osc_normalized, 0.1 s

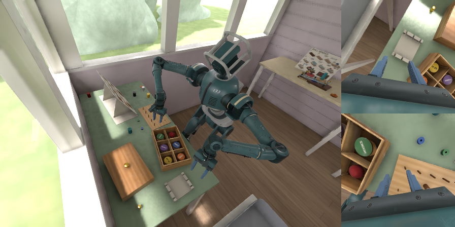R 448 -128 85, 12 7 -99, 52 -85 0, 44. L 468 370 159, 37 11 -92, 30 -95 1, 56. Base. Camera 833 576 949, -41 -58 -70, -85 52 8

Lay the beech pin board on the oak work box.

[-0.040, -0.141, -0.008, 0.017, -0.022, 0.000, 0.19, 0.000, 0.000, 0.000, 0.000, 0.000, 0.000, -0.02, 0.000, 0.000, 0.000]
